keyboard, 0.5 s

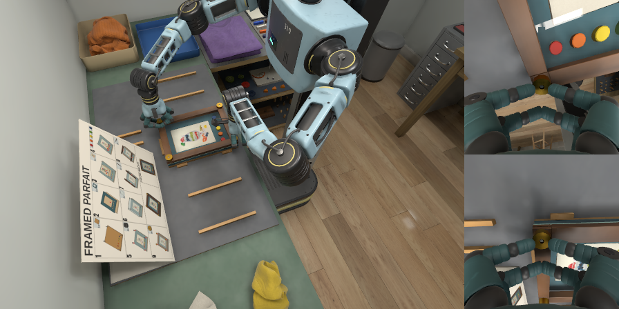R -290 803 654, 3 100 -8, 95 0 31, 15, tips 19 -15 107, 19 16 107, -19 5 107, -19 -5 107. L 25 803 585, 9 100 0, -4 0 100, 15, tips 19 15 107, 19 -16 107, -19 -5 108, -19 5 108. Base. Camera 1636, 0 84 54, 100 1 0

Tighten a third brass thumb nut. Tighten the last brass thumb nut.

R> x15 L> a4 s7 e26 x15 thumb 0 0 -1 index 0 2 -2 middle 0 1 -1 ring 0 -1 -2
